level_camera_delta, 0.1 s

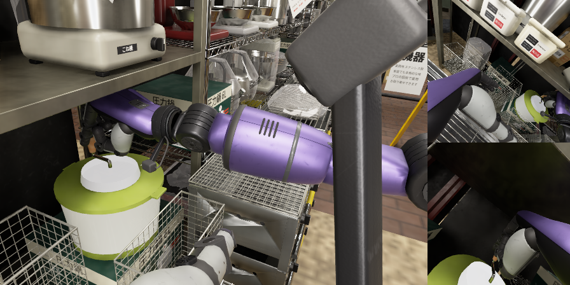R -317 369 725, -64 70 31, -63 -72 30, 0, tips 37 77 141, 30 84 218, 11 76 130, -18 70 116, -39 68 105. L -71 263 205, -4 48 88, 91 -35 23, 168, tips 26 18 216, 37 -182 218, 7 -183 219, -22 -184 213, -49 -181 180. Camera 964, 2 44 90, 100 -5 0

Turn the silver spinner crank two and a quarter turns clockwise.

R512499529500500501500t501500500i500501500m500500500r500500500l500500501 L500500500500500500500
